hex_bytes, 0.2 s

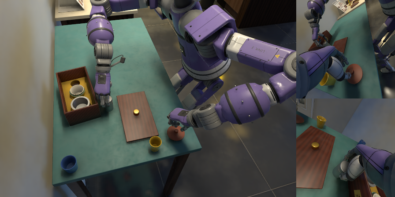R -156 752 599, 0 100 1, -6 1 -100, 39, tips 15 19 125, 24 73 125, 6 73 126, -10 40 66. L 162 749 463, 0 100 0, 73 0 -69, 28, tips 15 -26 124, 24 -68 125, 7 -69 125, -10 -40 66. Base. Camera 820, 3 77 63, 100 -4 0

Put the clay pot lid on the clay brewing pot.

800800800800800800C0E80C87C7E97F67D67F48007D67EB8008007D8800800800800800800B66800800800800800800800800800800800800800800800
